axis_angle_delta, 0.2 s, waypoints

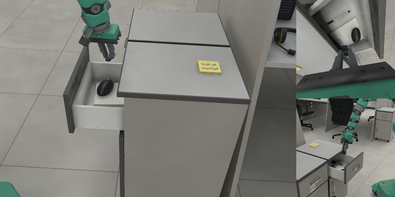R 671 -35 730, 30 7 -95, -51 85 -10, 17. Camera 116 -801 1263, 56 56 -61, 73 -68 4

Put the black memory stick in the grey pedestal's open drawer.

position: -0.5 1.1 -3.6; rotation: 0.06 -0.15 -0.99 0.9; gripper: 0.0
